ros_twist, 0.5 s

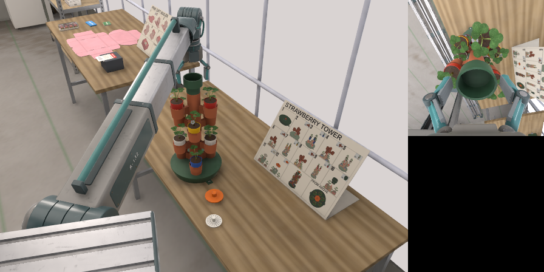R 729 -335 1129, 0 -1 -100, 9 -100 1, 90. Base. Camera -430 -174 1729, 79 -14 -59, -18 -98 -2

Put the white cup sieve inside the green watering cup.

twist: {linear: {x: -0.138, y: -0.009, z: 0.042}, angular: {x: 0.01, y: 0.01, z: -0.14}}
gripper: {position: 0.050}
cmd_vel: {linear: {x: 0.000, y: 0.000}, angular: {z: 0.000}}
